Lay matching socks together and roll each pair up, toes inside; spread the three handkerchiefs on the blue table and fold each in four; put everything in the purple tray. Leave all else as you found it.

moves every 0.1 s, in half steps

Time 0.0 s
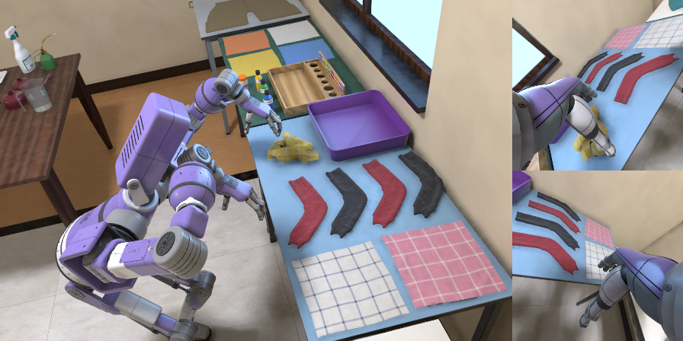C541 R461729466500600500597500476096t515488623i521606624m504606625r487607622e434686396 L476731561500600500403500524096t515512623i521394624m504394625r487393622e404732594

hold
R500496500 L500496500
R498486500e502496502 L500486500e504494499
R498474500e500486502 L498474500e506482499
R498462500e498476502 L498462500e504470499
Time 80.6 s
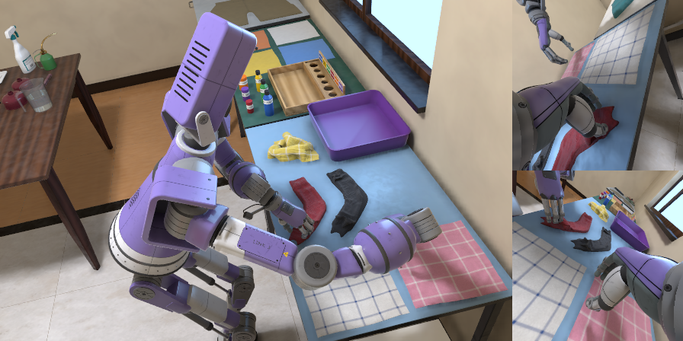C541 R565756444500600500480500598048t515515624i521578626m504579625r488579622e506707394 L498773476513597520412502548035t515478625i521428625m504427625r488426622e444750544

L497528496i500499500e493500505
L500516500
hold
hold
hold
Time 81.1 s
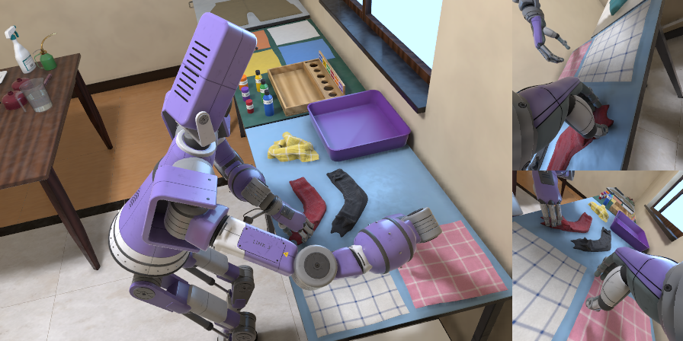C541 R565756444500600500480500598048t515515624i521578626m504579625r488579622e506707394 L498775475513597520412502548037t515479625i521427625m504427625r488426622e443750544

L500502502500500498500
L500506502499500494500
L500508502497502494500
L500508502
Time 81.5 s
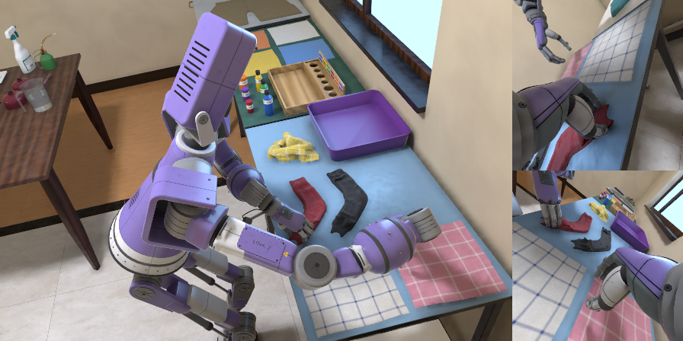C541 R565756444500600500480500598048t515515624i521578626m504579625r488579622e506707394 L498776475516597519413505548038t514480624i521427625m504427625r488426622e442750545

hold
L500506502
L500504502t501498500i500501500r500505500
Lt501494499i500503499m500502499r500506500
Lt501489498i500506499m500503499
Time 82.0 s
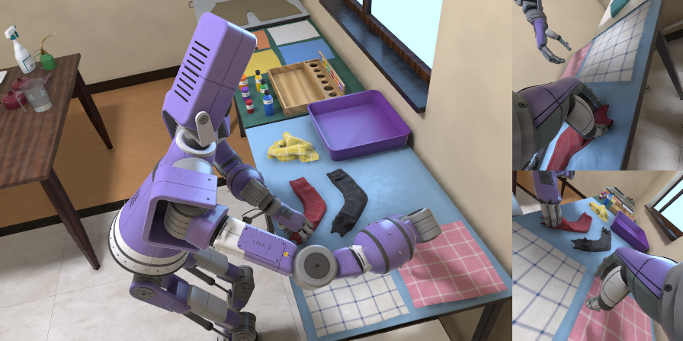C541 R565756444500600500480500598048t515515624i521578626m504579625r488579622e506707394 L498776476515597519413504548036t514479624i521428625m504427625r488430622e441750546

Lt502488498i500506499m500503499
Lm500503500r500501500
Lt501494499i500504500m500503500r500502500
L500504502m500503500r500503500
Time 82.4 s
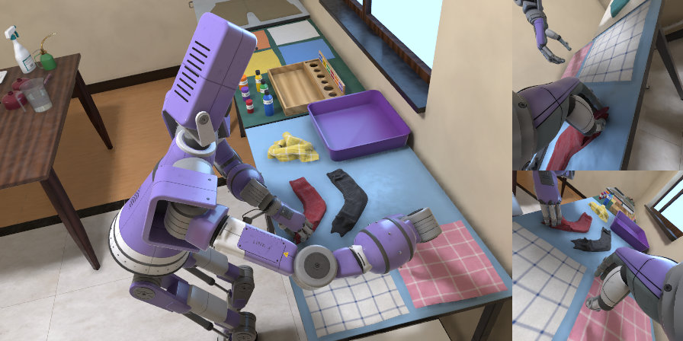C541 R565756444500600500479500598048t515515624i521578626m504579625r488579622e506707394 L498776476516597519413505548020t516467622i521434624m504431624r488433622e441750546

Lt500497500i500504500m500503500r500503500
Lt500499500r500503500
Lt500501501i500502500r500503500
Lt500499500i500503499m500502500r500503500
hold
Lt500496499i500505499m500503500r500502500
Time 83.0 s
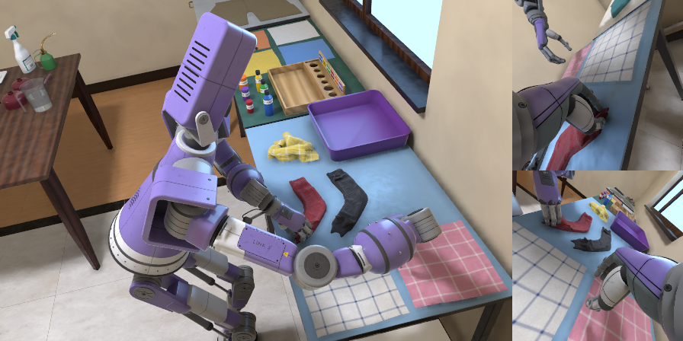C541 R565756444500600500480500598048t515515624i521578626m504579625r488579622e506707394 L498776476516597518413505548015t516465622i521436624m504435624r488438622e441749546

L500504500t500496499
L500506500
Lt500497500i500503500m500502500r500501500
Li500503500r500501500
L498504502r500502500
Lt500498500i500504500m500502500r500502500
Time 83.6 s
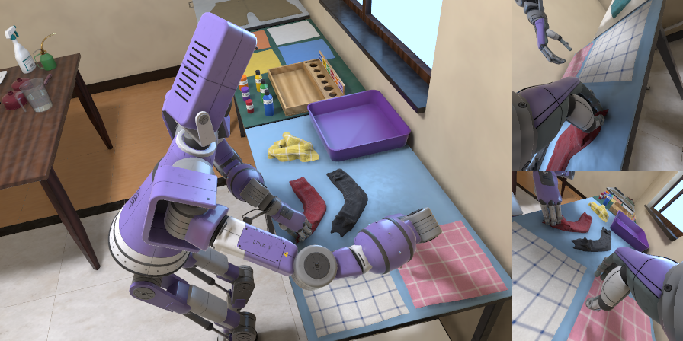C541 R565756444500600500480500598048t515515624i521578626m504579625r488579622e506707394 L498776475516597518413506548006t516460622i521440624m504438624r488440622e441749546

Lt500498499i500504499r500502500
Lt500497499i500504499m500502499r500502500
Li500504499m500502499r500502500
Lm500502500
hold
hold
Lr500501500
Lt500497499i500504499
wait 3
L500498502498500502500
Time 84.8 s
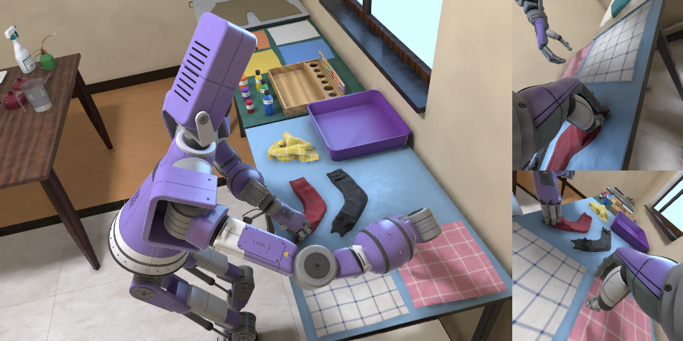C541 R565756444500600500480500598048t515515624i521578626m504579625r488579622e506707394 L498776476516597518413506548002t516459622i521443624m504441624r488444621e441749546

L500496502495500505500
L503488506488500510500
L503482508482500515500t500500501i500501500
L508476511478498516500t499503501i500500501m500499500
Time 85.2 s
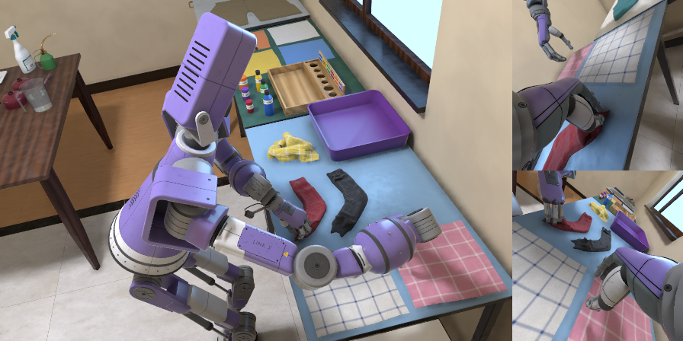C541 R565756444500600500479500598048t515515624i521578626m504579625r488579622e506707394 L498774476510599511412503548002t516459622i521443624m504441624r488444621e442748549

L508478511477498516500r500501500
L508480513477500516500t500501500i500501500m500500501
L509482515477500516500m500501500
L511482516474500515500
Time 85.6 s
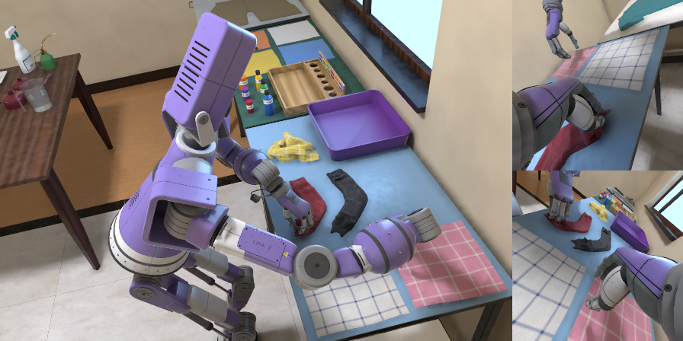C541 R565756444500600500480500598048t515515624i521578626m504579625r488579622e506707394 L500770478498600494412501547004t516461623i521443625m504441625r488445621e443744555

L511484516474500515500
L512486520474500515500
L514488520474500515500
L514490522474500513500
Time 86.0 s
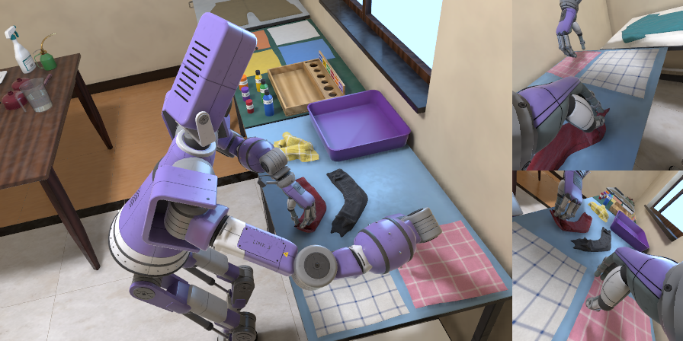C541 R565756444500600500480500598048t515515624i521578626m504579625r488579622e506707394 L502767481488596476412501547004t516461623i521444625m504442624r488445621e442739563

L514492522476500512500
L514496524476500514500
L514500524474500515500
L514502524474500513500
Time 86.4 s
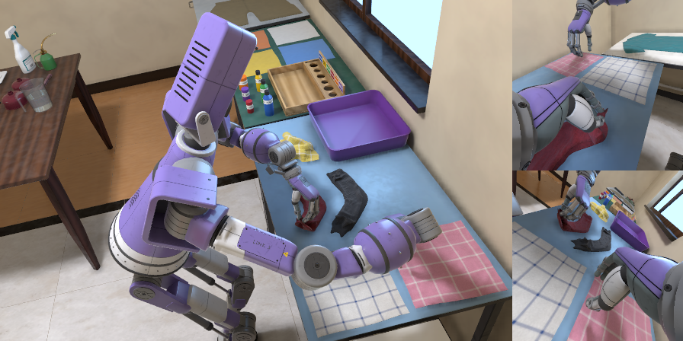C541 R565756444500600500480500598048t515515624i521578626m504579625r488579622e506707394 L504765486479589459412501547004t516461623i521444625m504442624r488445621e441733570

L514502524474500513500
L517502525474500515500
L517504525474500515500
L517504527474500513500
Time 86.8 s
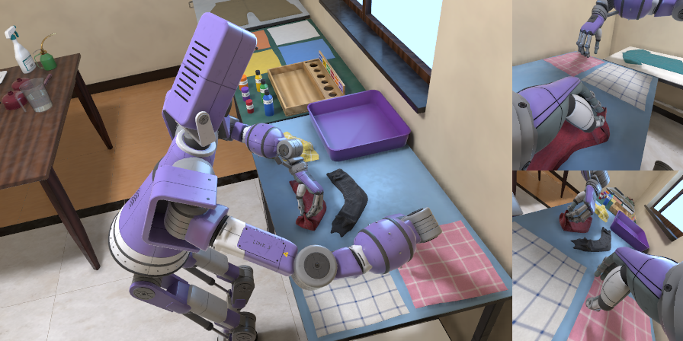C541 R565756444500600500480500598048t515515624i521578626m504579625r488579622e506707394 L507765490472579445412501547004t516461623i521444625m504442624r488445621e440729573

L515506526476500512500
L515508526478500512500
L514510524482500511500t500498500i500501500
L514514524484500511500t500499500
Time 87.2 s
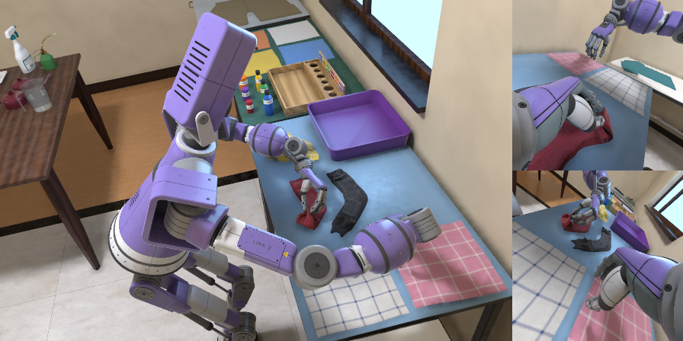C541 R565756444500600500480500598048t515515624i521578626m504579625r488579622e506707394 L510767495465565432412501547003t516461623i521444625m504442624r488445621e440730573

L514516522485500509500
L509514517487500506500r500501500
L506510511492500503500
L503506506496500503500
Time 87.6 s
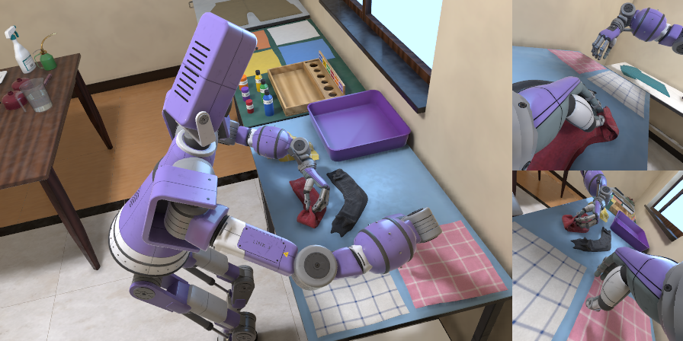C541 R565756444500600500480500598048t515515624i521578626m504579625r488579622e506707394 L512769498462557427412501547003t516461623i521444625m504442624r488446622e441733570

hold
hold
hold
L500500500504500497500
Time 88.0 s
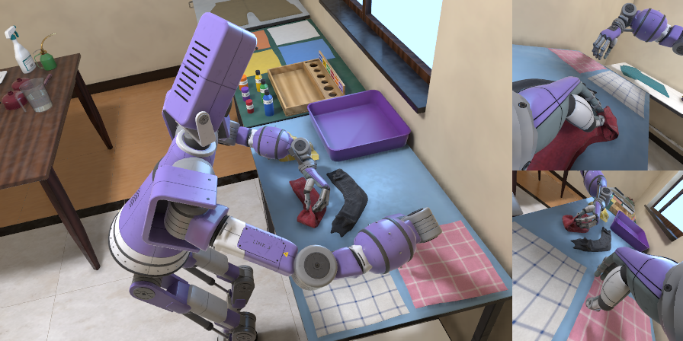C541 R565756444500600500480500598048t515515624i521578626m504579625r488579622e506707394 L512769499462556427412501547003t516461623i521444625m504442624r488446621e441733570

L502500502509500494500
L503502506515500491500
L503502506520500488500
L503504506526500485500
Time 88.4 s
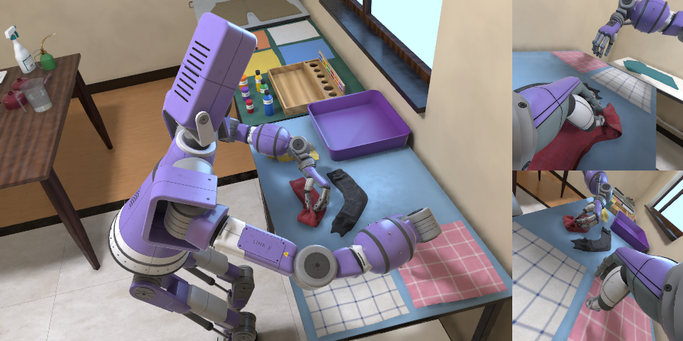C541 R565756444500600500480500598048t515515624i521578626m504579625r488579622e506707394 L513770500466567434412501547003t516461623i521444625m504442624r488446621e441731572

L503504504527502483500e506476521
L502506502528500485500
L500506502528500485500
L500506500526500485500
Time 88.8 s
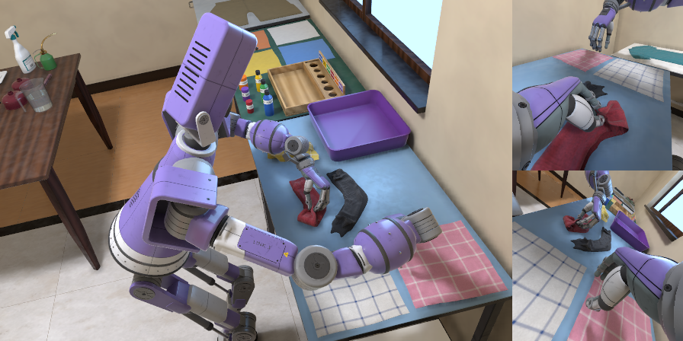C541 R565756444500600500479500598048t515515624i521578626m504579625r488579622e506707394 L514772501474582449412502548003t516461623i521444625m504442624r488446621e442727575

L500506500524500486500
L500504500518498489500
L500502500511500494500
L500502500506500497500t500501501i500499500r500499500
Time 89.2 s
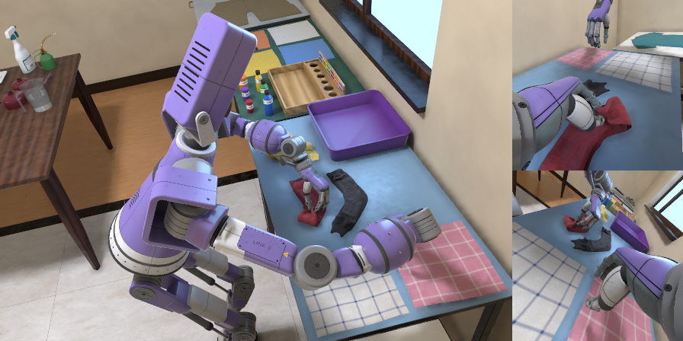C541 R565756444500600500480500598048t515515624i521578626m504579625r488579622e507707394 L514773501480589459412502548003t516461623i521444625m504442624r488446621e442726576

Lt499505501i500496500m500498500r500494500
Lt499508502i500494501m500496501r500492500
Lt500507501m500496501r500492500
hold
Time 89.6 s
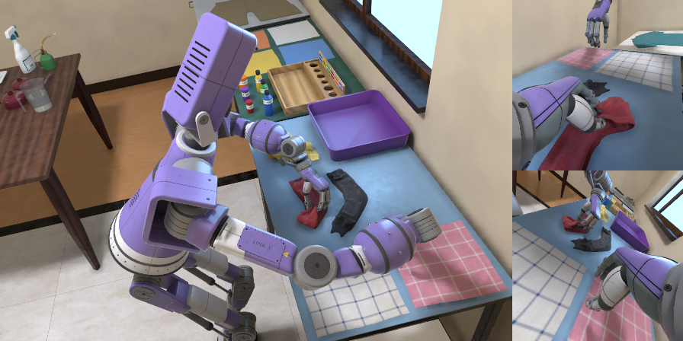C541 R565756444500600500480500598048t515515624i521578626m504579625r488579622e506707394 L514773502480589459412502547015t515468625i521438626m504438625r488438621e442726576

hold
hold
Lt500502500i500498500m500498500r500498500
Lt500503500i500496500m500497500r500496500
Lm500497500
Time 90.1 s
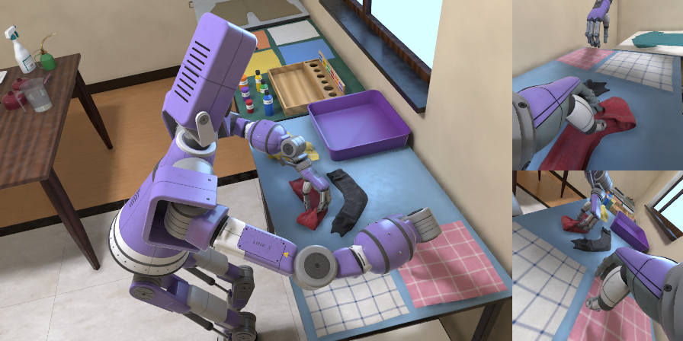C541 R565756444500600500480500598048t515515624i521578626m504579625r488579622e506707394 L514773502480589459412502547020t515471624i521436626m504436625r488435621e442726576

Lt500502500
hold
hold
Lt500502500i500498500m500498500r500499500
Lt500503500i500497500m500497500r500497500
Lt500503500m500497500
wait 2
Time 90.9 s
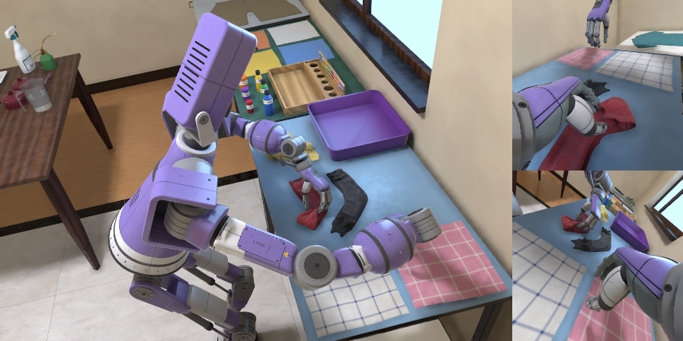C541 R565756444500600500480500598048t515515624i521578626m504579625r488579622e506707394 L514773502480589459412502547030t515476624i521430626m504430625r488430621e442726576

hold
Lt500502500i500498500m500498500r500498500
Lt500503500i500497500m500497500r500497500
Lt500503500
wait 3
Lt500502500i500498500m500498500r500498500
Lt500504500i500497500m500497500r500497500
Lm500497500r500497500
hold
hold
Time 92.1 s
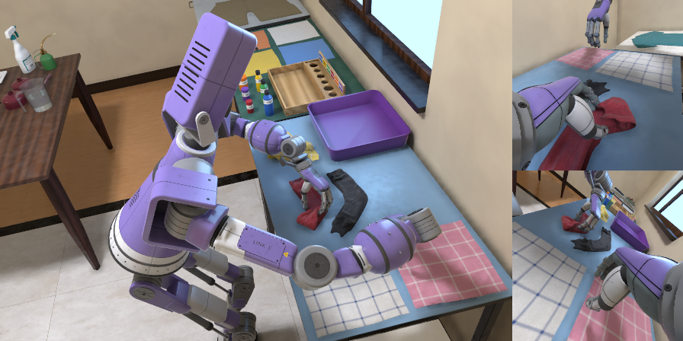C541 R565756444500600500480500598048t515515624i521578626m504579625r488579622e506707394 L514773502480589459412502547041t515482624i521425626m504425626r488425621e442726576

hold
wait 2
L500490500504500499500
L498478500509500496500t500499500m500501500r500501500
L500468498515502493500
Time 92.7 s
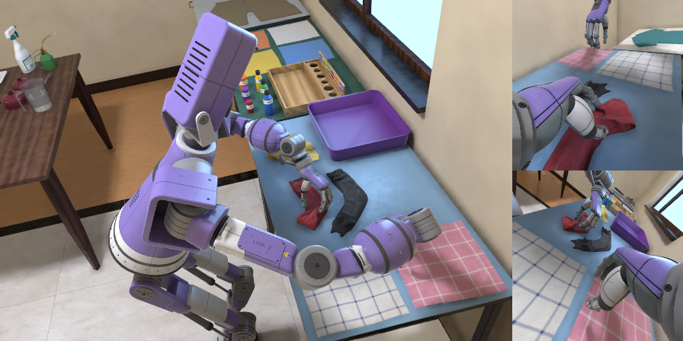C541 R565756444500600500480500598048t515515624i521578626m504579625r488579622e506707394 L514771502481591462412502547041t515482624i521425626m504425626r488425621e442725576

L500464498519508491500
L500474498519518491500
L499486496515526493500i500501500
L499492494511530494500
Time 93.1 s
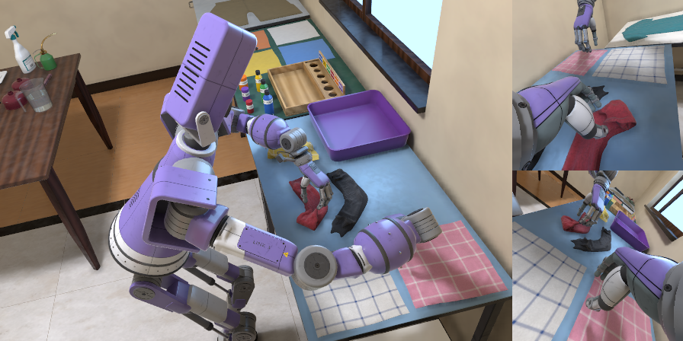C541 R565756444500600500480500598048t515515624i521578626m504579625r488579622e506707394 L514766501483596477419500559040t515481624i521426626m504426625r488425621e447724577

L499494494511532494500
L497494494511532496500
L497496492511532496500
L497496492511530496500
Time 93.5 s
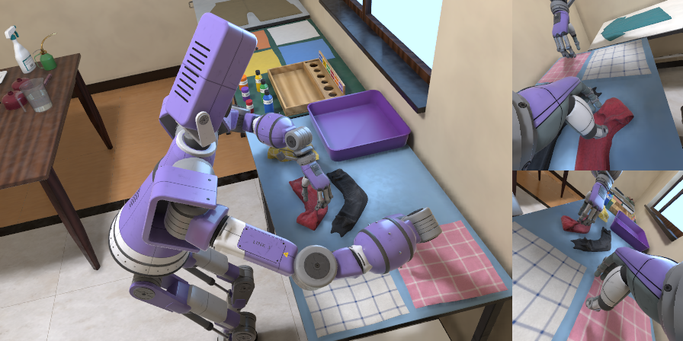C541 R565756444500600500479500598048t515515624i521578626m504579625r488579622e506707394 L513765501483598489435497576040t515481624i521426626m504426625r488425621e452723576

L496496491511532494500
L494496491511532496500
L494496491511532496500t500499500
L494496491511530496500
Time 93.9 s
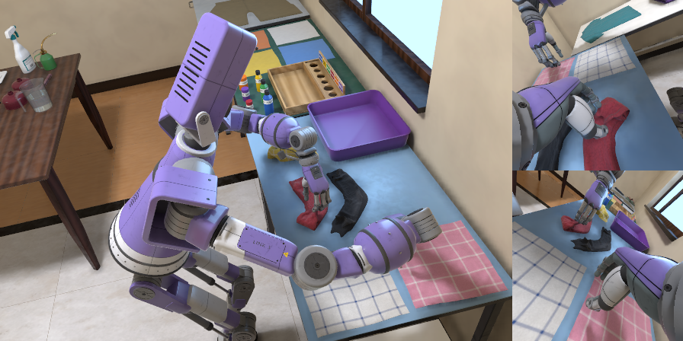C541 R565756444500600500479500598048t515515624i521578626m504579625r488579622e506707394 L512764499485599501454492588039t515480624i521426626m504426625r488425621e458724574

L494498491511530494500
L494498489511530494500
L494498487511532496500m500501500r500501500
L494498487511532496500
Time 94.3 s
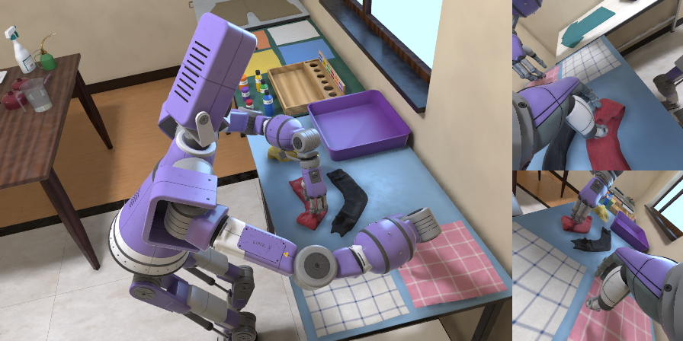C541 R565756444500600500480500598048t515515624i521578626m504579625r488579622e506707394 L511763497490599512474486596039t515480624i521426626m504426625r488426621e464724571

L492498487511532494500
L492498487511530494500
L492498487511530496500t500499500i500501500
L492498487511530496500
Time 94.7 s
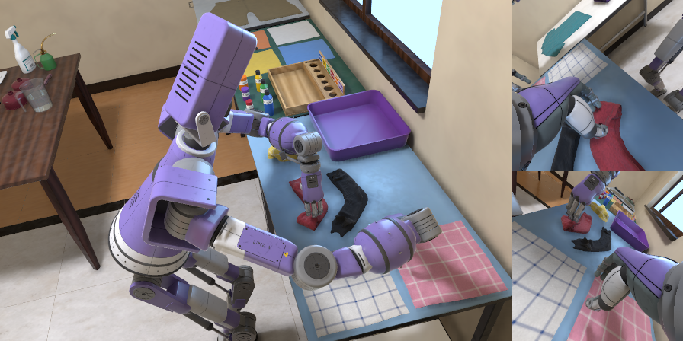C541 R565756444500600500479500598048t515515624i521578626m504579625r488579622e506707394 L510763495497598521495479598038t515480624i521427626m504427625r488426621e469724567

L492500487511532496500
L490500488511532494500
L490500488511530494500
L489500486511530496500
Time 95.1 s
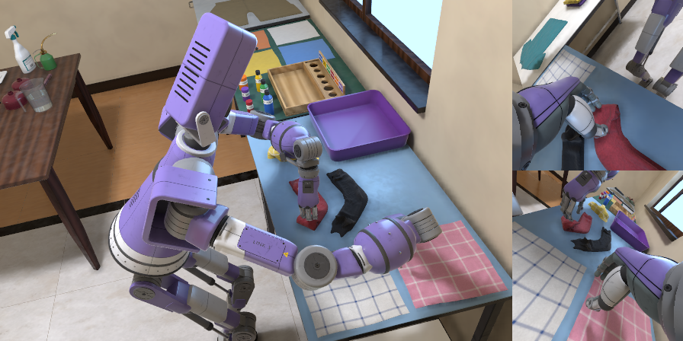C541 R565756444500600500479500598048t515515624i521578626m504579625r488579622e506707394 L508763493507596529515470594037t515479624i521427626m504427625r488426621e474724563

L491500485511530496500
L492500487513532494500
L490500488513532494500m500501500r500501500
L490500488511530496500
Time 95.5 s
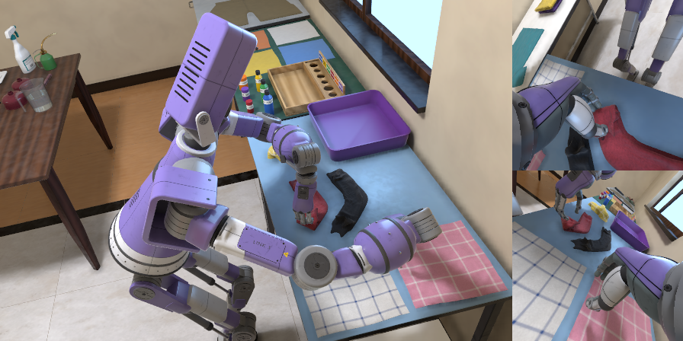C541 R565756444500600500479500598048t515515624i521578626m504579625r488579622e506707394 L507763490518592534535461585037t515479624i521427626m504427625r488427621e480724558

L489502486513528496500i500501500r500501500
L491516485519518491500t500499500m500501500
L491528485522508488500i500502500r500501500
L492528487519502491500i500501500
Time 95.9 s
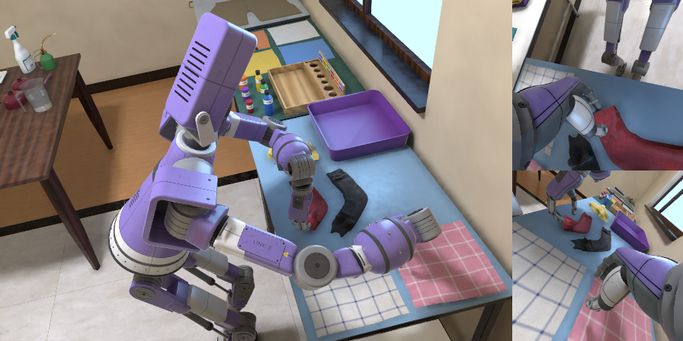C541 R565756444500600500480500598048t515515624i521578626m504579625r488579622e506707394 L505767488528585544541448575035t515479624i521429626m504428625r488428621e484726552

L494520491513500494500t500499500
L497510494
hold
hold
hold
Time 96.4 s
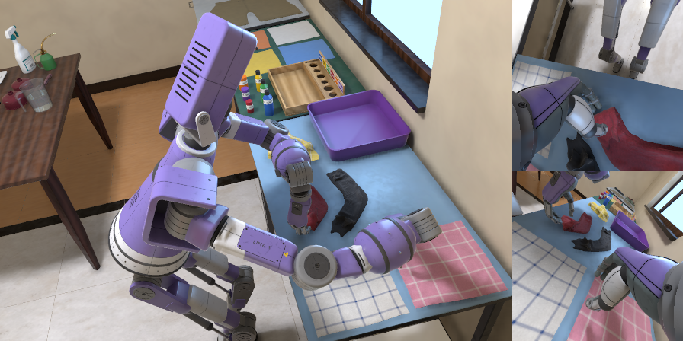C541 R565756444500600500479500598048t515515624i521578626m504579625r488579622e506707394 L505768487529583548540444573034t515478624i521429626m504428625r488428621e485727549

L500506500502500498500t500499500m500501500
L500512500i500501500r500501500
L500516498
L500514498502500498500i500502500r500501500
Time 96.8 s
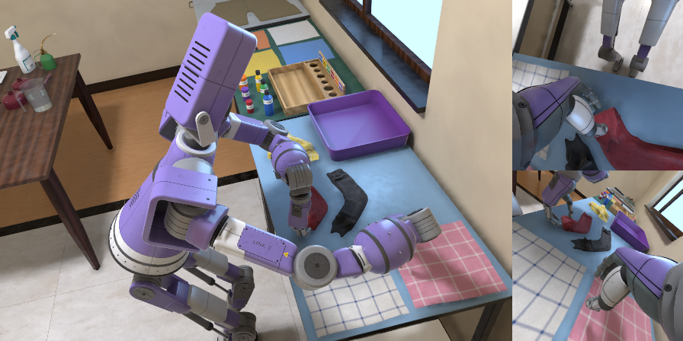C541 R565756444500600500480500598048t515515624i521578626m504579625r488579622e506707394 L505770487530582548539443572033t515477624i521430626m504429625r488429621e484728549

L500512500t500499500i500501500m500501500
L498510500502500498500t500498500i500501500m500502500r500502500
L500508500502498500500t500495499i500503499
L500506498504500499500t500498500i500503500m500502500
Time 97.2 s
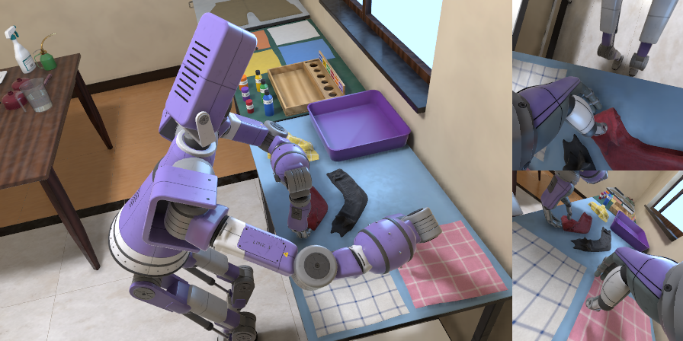C541 R565756444500600500480500598048t515515624i521578626m504579625r488579622e506707394 L505772487531581550538442572029t515476624i521431626m504431625r488430621e484728548

L500506500504500497500t500498500i500502500m500501500r500503500
L500504502t500495499i500504499m500502499r500505500
L500504502502500498500t500496500i500504500m500505500r500504500
L502504502504500499500t500498500i500502500m500501500r500505500
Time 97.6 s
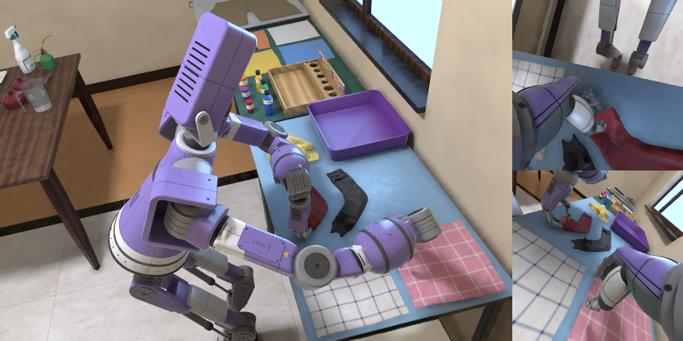C541 R565756444500600500480500598048t515515624i521578626m504579625r488579622e506707394 L505773487532579551537439570020t515471624i521436625m504435625r488435621e484729548

L502504502504500499500t500496499i500503500m500501500r500504500
L500504502t500498500i500503500m500503500
L500504502502500498500t500497500i500505500m500504500r500504500
L500506502i500504500m500504500r500504500
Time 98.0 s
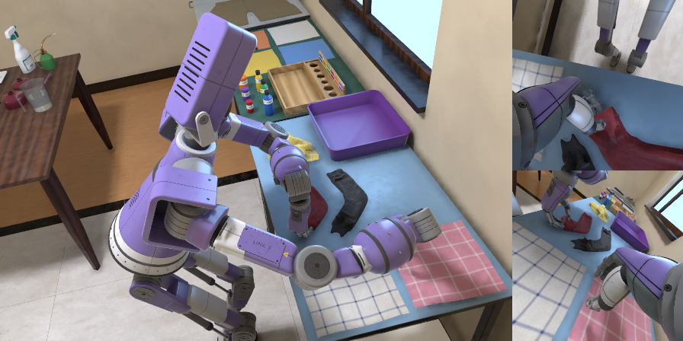C541 R565756444500600500480500598048t515515624i521578626m504579625r488579622e506707394 L505774487533578553537438569014t516468624i521440625m504438625r488440621e484729547

L500506500502500500500t499497500i500505500m500504500r500504500
L500506500502500500500i500505500m500504501r500504500
Lt500497501i500505500m500503501r500504500
Lt500497501i500506500m500504501r500504500
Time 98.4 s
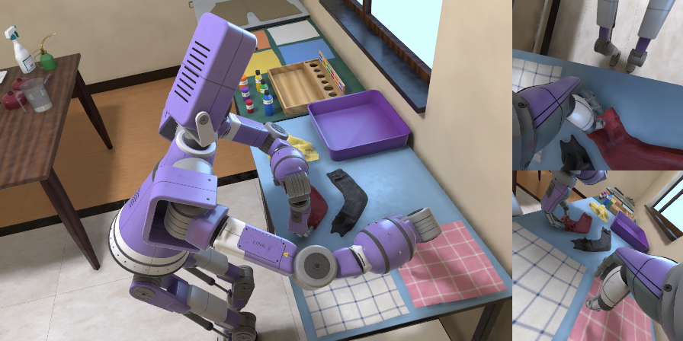C541 R565756444500600500480500598048t515515624i521578626m504579625r488579622e506707394 L505775487533578553537437569006t515466625i521445626m504443625r488445621e484729547

Lt500496500i500506500m500505500r500505500
Lt500494500i500506499m500505500r500505500
Lt500493499i500506498m500506499r500505500
Lt500492499m500506499r500505500
